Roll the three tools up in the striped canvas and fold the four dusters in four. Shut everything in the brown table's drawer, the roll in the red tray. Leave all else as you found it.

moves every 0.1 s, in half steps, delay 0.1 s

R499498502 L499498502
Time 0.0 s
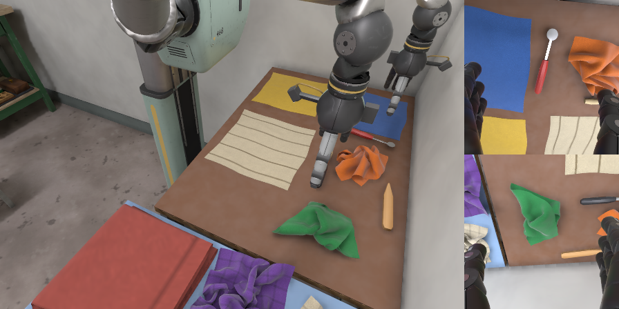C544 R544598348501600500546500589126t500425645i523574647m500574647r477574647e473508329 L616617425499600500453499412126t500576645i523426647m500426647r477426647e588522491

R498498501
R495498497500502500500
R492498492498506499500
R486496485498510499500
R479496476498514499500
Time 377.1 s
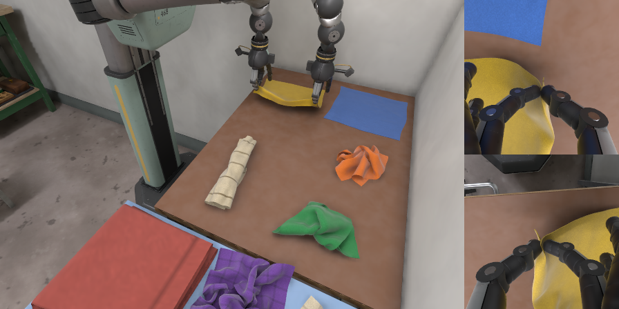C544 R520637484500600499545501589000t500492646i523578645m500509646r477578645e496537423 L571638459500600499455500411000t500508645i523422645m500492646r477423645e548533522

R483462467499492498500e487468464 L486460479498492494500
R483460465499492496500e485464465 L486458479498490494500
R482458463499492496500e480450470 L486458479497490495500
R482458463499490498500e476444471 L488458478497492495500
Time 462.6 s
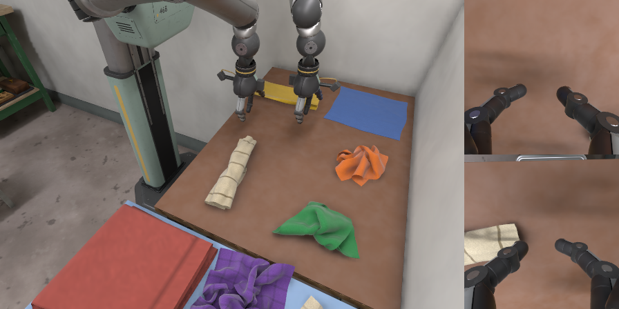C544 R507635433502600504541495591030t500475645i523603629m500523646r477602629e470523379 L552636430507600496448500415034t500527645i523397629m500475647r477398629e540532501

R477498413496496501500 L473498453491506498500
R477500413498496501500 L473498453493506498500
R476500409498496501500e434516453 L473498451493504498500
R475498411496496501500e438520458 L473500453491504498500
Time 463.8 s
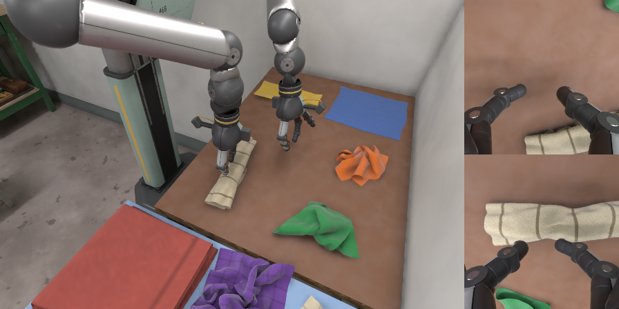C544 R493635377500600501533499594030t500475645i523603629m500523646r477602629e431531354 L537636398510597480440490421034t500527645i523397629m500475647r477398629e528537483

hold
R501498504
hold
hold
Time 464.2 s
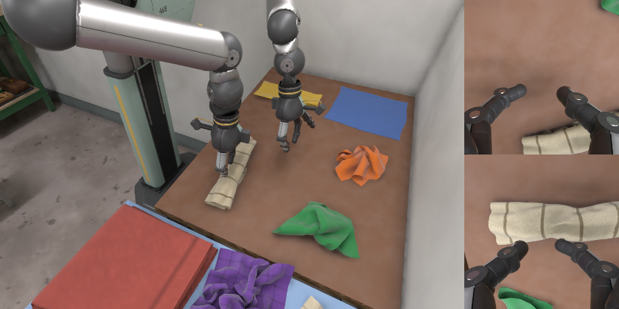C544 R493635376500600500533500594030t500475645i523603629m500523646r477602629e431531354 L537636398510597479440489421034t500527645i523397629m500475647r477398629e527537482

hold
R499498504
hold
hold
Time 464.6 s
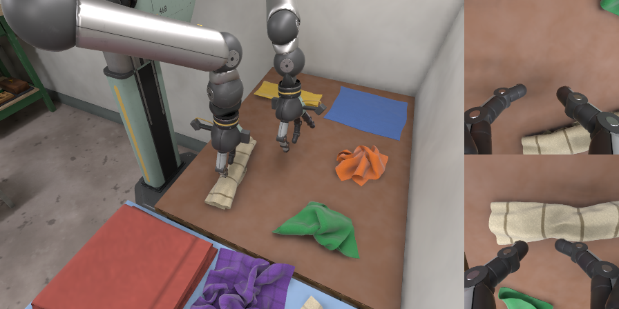C544 R493635376500600500533500594030t500475645i523603629m500523646r477602629e431531354 L537636398510597479440490421034t500527645i523397629m500475647r477398629e527537482

hold
hold
B506497500
B515493500
B526488500
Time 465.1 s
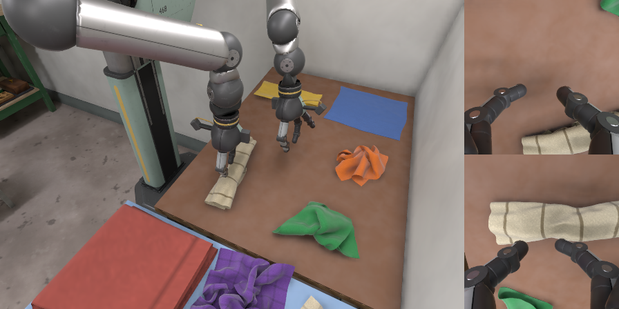C544 R493635376500600500533500594030t500475645i523603629m500523646r477602629e431531353 L537636398510597479440489421034t500527645i523397629m500475647r477398629e528537482

B535484500
B542480501
B546478501
B547478500
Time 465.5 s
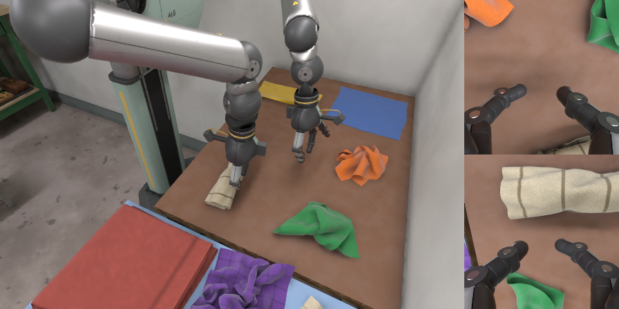C544 R504636363500600500533500594030t500475645i523603629m500523646r477602629e441532341 L548636385510597479440489421034t500527645i523397629m500475647r477398629e537538469

B546479500
B542480501
B537483501
B529487500
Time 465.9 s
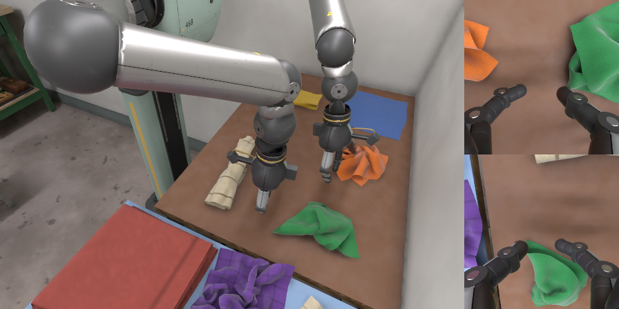C544 R517636345500600500533500594030t500475645i523603629m500523646r477602629e455531323 L561636367510597480440490421034t500527645i523397629m500475647r477398629e551537452

B519491500
hold
hold
hold
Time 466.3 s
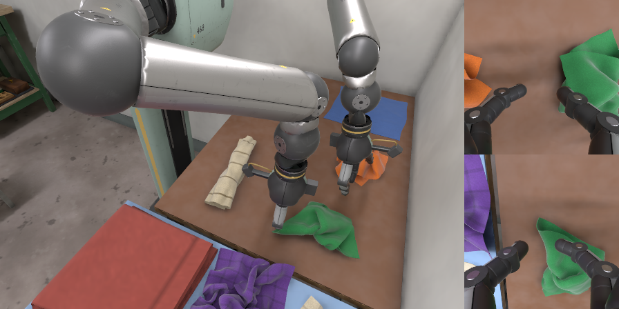C544 R524636337500600500533500594030t500475645i523603629m500523646r477602629e461531315 L568637359510597480440490421034t500527645i523397629m500475647r477398629e558537444

hold
hold
hold
hold
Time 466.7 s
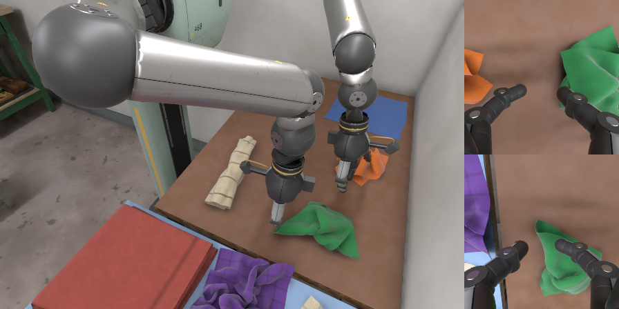C544 R523635338500600500533500594030t500475645i523603629m500523646r477602629e461531316 L567636360510597479440489421034t500527645i523397629m500475647r477398629e557537444

hold
hold
hold
L502498501499504498500
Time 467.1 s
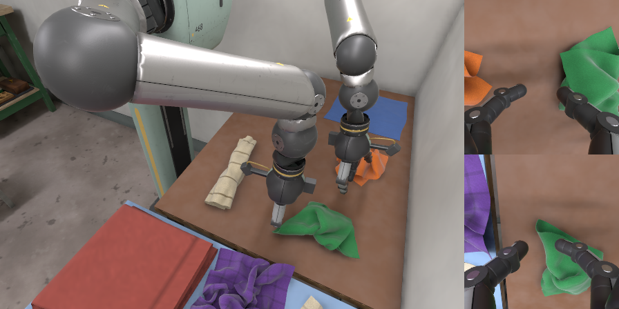C544 R523635338500600500533500594030t500475645i523603629m500523646r477602629e461531316 L567636360510597479440489421034t500527645i523397629m500475647r477398629e557537444

L506500498499508496500
R499500502 L507500496500512494500
R499502502 L509502496500514492500
R498504501 L509504496500516492500
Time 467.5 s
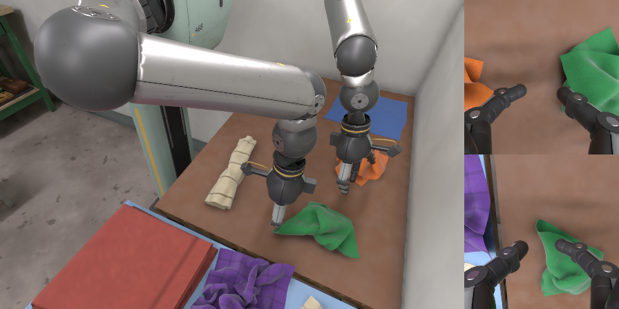C544 R523636338500600500533500594030t500475645i523603629m500523646r477602629e461531316 L568637359511597479435491424034t500527645i523397629m500475647r477398629e557537444

R498506501 L509506494500518492500
R498508501 L508510492498518492500
R498508501 L506512492498516492500
R498510501 L507512494500516492500
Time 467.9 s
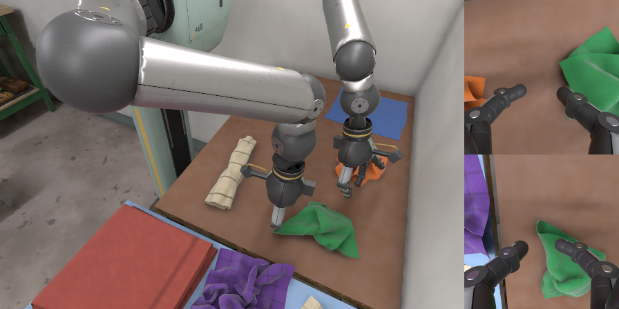C544 R523637338500600500533500594030t500475645i523603629m500523646r477602629e461532316 L571638357514596477426495433034t500527645i523397629m500475647r477398629e555537442

R498512501 L506512492499518490500e491518490
R498514501 L506516490499516490500e494528491
R498516501 L506518490500516492500e496528491
R498518501 L506520490500516492500e493530489
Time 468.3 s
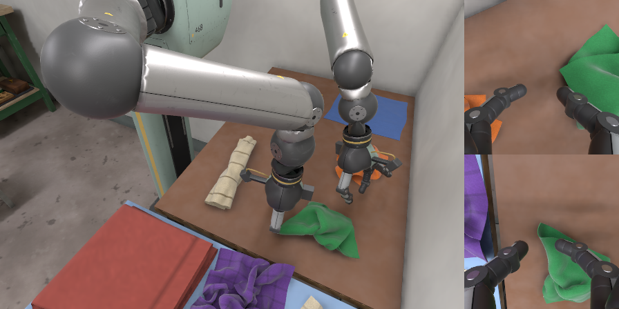C544 R523640337500600500533500594030t500475645i523603629m500523646r477602629e461534315 L572642354518595475418501443034t500527645i523397629m500475647r477398629e554541441

R498520501 L505522488498516492500e492534492
R500528500e508526498 L500528485498512494500
R499538498e506538498 L499532482499506496500
R497538497e506534500 L495530483
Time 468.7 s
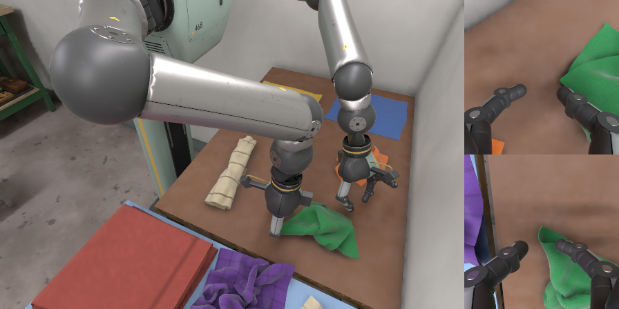C544 R523646337500600500533500595030t500475645i523603629m500523646r477602629e463537315 L574647351520594472412505453034t500527645i523397629m500475647r477398629e552547439

R500524500 L497520488
R501510502 L499506496
hold
hold
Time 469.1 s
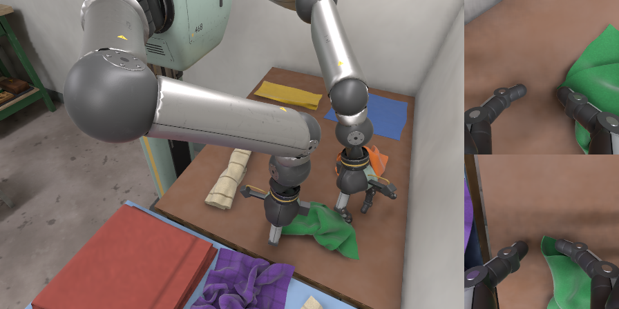C544 R523652336500600500533500594030t500475645i523603629m500523646r477602629e463542315 L573653347520594472412505454034t500527645i523397629m500475647r477398629e548552435

hold
hold
hold
L500498506
hold
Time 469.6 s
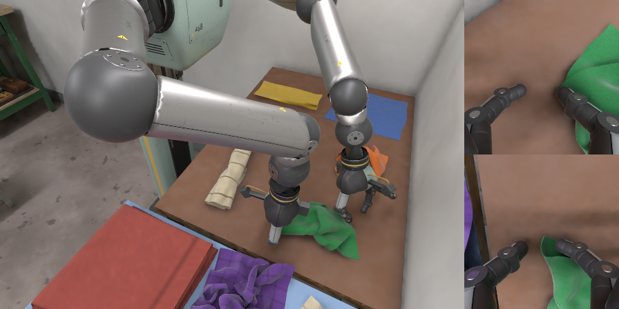C544 R523652336500600500533500594030t500475645i523603629m500523646r477602629e463542315 L573653348520594472412505454034t500527645i523397629m500475647r477398629e548552436

L499498504
hold
hold
R501498502t500504500m500497500
R502498501t500505500m500495500 L499500504
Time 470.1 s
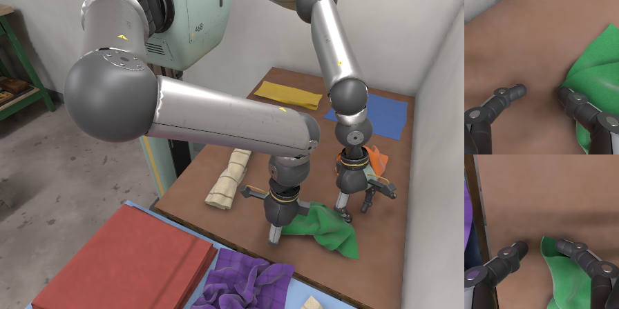C544 R523652336500600500533500594030t500475645i523603629m500523646r477602629e463542315 L574653348520594472412505453034t500527645i523397629m500475647r477398629e548552436

R504498501t500505500
Rt500505500m500495500 L499500502
R501498502t500505500m500495500 L499500502
Rt500505500m500495500
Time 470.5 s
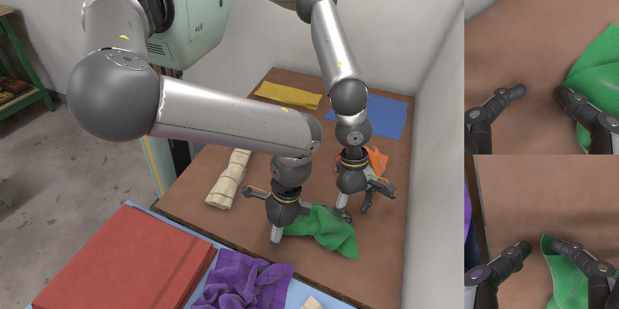C544 R524652336500600500533500594021t500480645i523603629m500518646r477602629e464542315 L574653348520594472412505453034t500527645i523397629m500475647r477398629e548553436

Rt500505500m500495500
Rt500505500m500495500
Rt500505500m500495500
Rt500505500m500495500 L499498504
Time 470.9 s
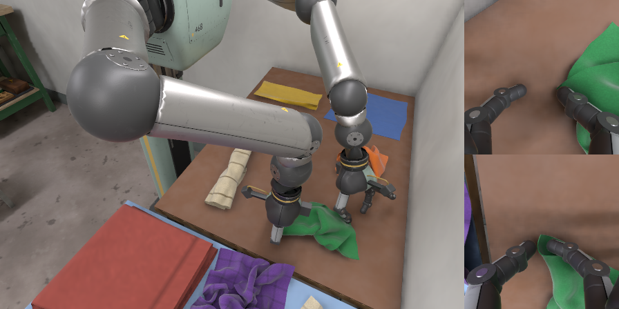C544 R524652336500600500533500594010t500485645i523603629m500513647r477602629e464542315 L573653348520594472412505454034t500527645i523397629m500475647r477398629e548553436

Rt500505500m500495500
Rt500505500m500495500
Rt500505500m500495500
Rt500506500m500494500
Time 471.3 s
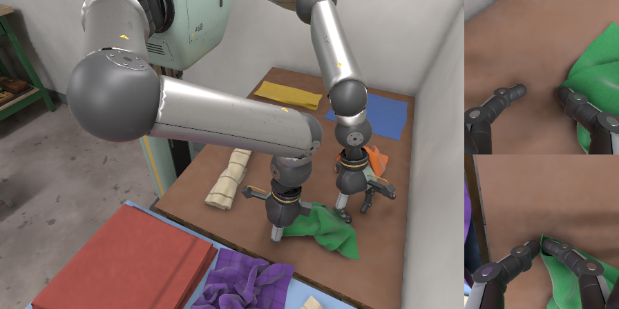C544 R524652336500600500533500594000t500490645i523603629m500508647r477602629e464542315 L573653348520594472412505453034t500527645i523397629m500475647r477398629e548553436

Rt500507499m500493499
Rt500504498m500495498
Rt500509496i500499501m500488495r500498502
Rt500513494i500496504m500482491r500494505
Rt500515493i500493506m500479489
Ri500493506r500494505 L499500502
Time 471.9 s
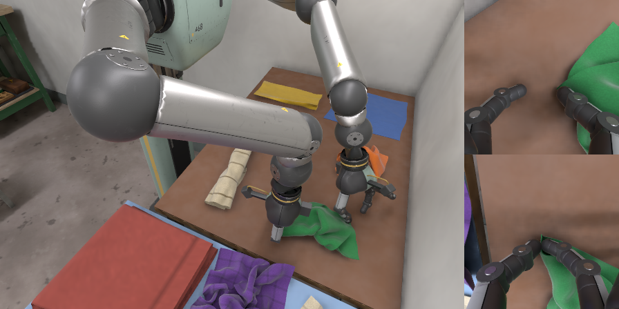C544 R524652336500600500533500594000t500491646i523601631m500507648r477599632e464542315 L574653348520594472412505453034t500527645i523397629m500475647r477398629e548553436

Rt500515493i500493505r500494505
Ri500493505m500479490r500494505 L499500502
Ri500494504r500493505 L501502504
Ri500493504
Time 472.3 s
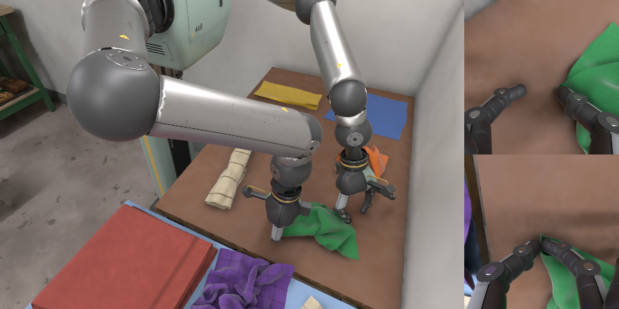C544 R524652336500600500533500594000t500491646i523592638m500507648r477593637e464542315 L573654348520594472412505454034t500526645i523397629m500475647r477398629e548553435

Ri500493504 L501500504
Ri500494504r500497502 L503500510
Ri500494503 L506502515
L507502521
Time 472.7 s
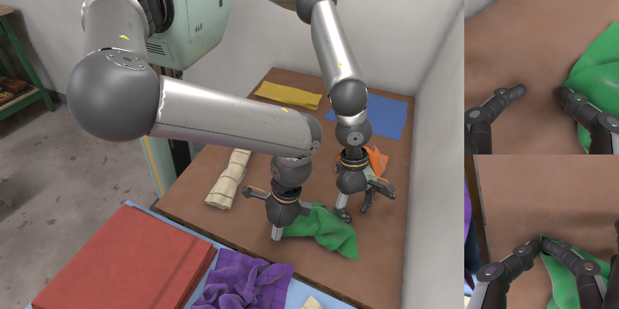C544 R524652336500600500533500594000t500491646i523585642m500507648r477588640e464542315 L574654348520594472412505453034t500527645i523397629m500475647r477398629e548553436

Ri500498501 L508502525
Ri500497501 L509504527
Ri500497501 L509504529
Ri500497501 L512506532
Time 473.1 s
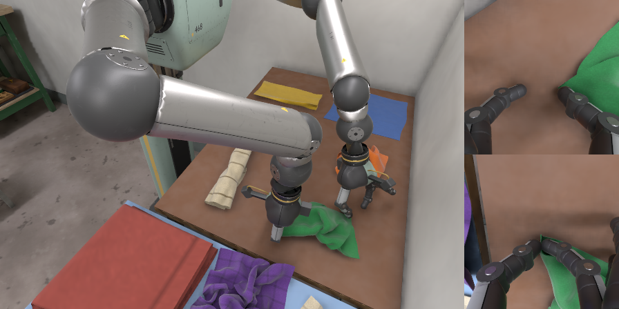C544 R524652336500600500533500594000t500491646i523580644m500507648r477587641e464542315 L576654352520594471412505453035t500527645i523397629m500475647r477398629e552551439

Ri500498501 L512506530
L509506527
L508506523t500498501
hold
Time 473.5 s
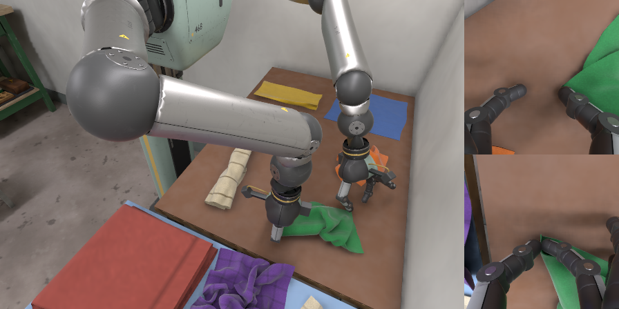C544 R523652336500600500533500594000t500491646i523578645m500507648r477587641e464542315 L578654357520594471412504453035t500528645i523397629m500475647r477398629e557550444

hold
Lt500497500
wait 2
L502500508t500497499
L500494508
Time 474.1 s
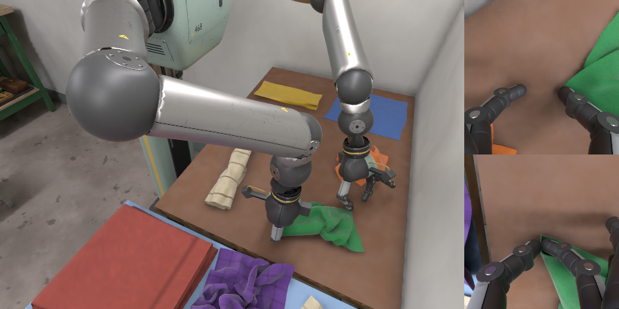C544 R523652336500600500533500594000t500491646i523577645m500507648r477587641e464542315 L578653358520594471412504453035t500528646i523397629m500475647r477398629e558549444

L499482502502502499500t500497499
L493472496504502501500t500499500
L485472491507500502500t500501500
L479480489509500502500
